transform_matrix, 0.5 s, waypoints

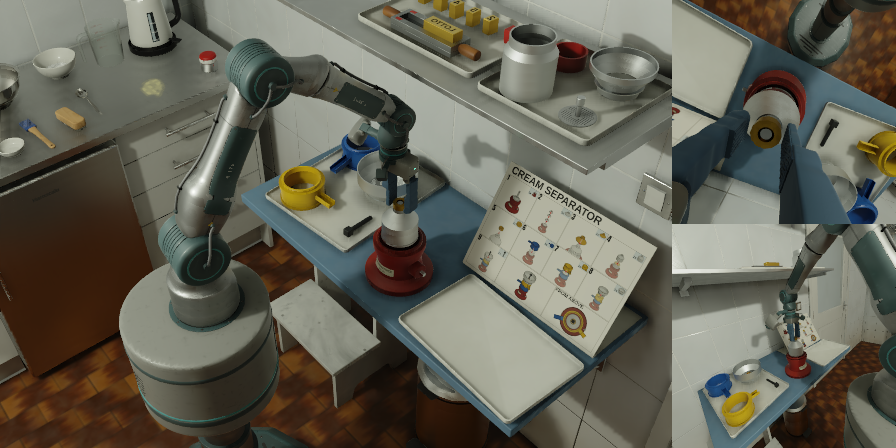R 542 30 239, 1 1 -100, -33 94 1, 43. Base. Camera -201 -1200 1449, 32 67 -67, 89 -46 -4
matrix: -0.943 -0.333 0.006 0.542 -0.333 0.943 0.008 0.030 -0.008 0.005 -1.000 0.239; gripper: 0.043
base: 0.000 0.000 0.000

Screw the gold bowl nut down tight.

matrix: -0.219 -0.976 -0.001 0.532 -0.976 0.219 0.007 0.015 -0.007 0.002 -1.000 0.240; gripper: 0.042
